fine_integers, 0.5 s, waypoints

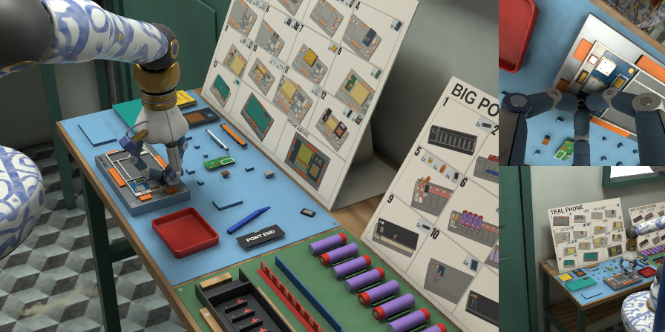R 422 -92 35, 0 0 -100, 1 100 0, 10, tips 0 -13 134, 12 7 135, -10 6 132. Base. Camera 40 -1073 717, 42 74 -53, 87 -49 0
42248,-9189,3497,83,31369,9,988,0,-1320,13427,1223,704,13457,-1007,558,13239,0,0,0

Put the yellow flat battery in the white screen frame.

45190,-3752,4541,-48,31356,6,4452,0,-3184,13400,2795,1604,13464,-2754,1618,13479,-2,0,-1
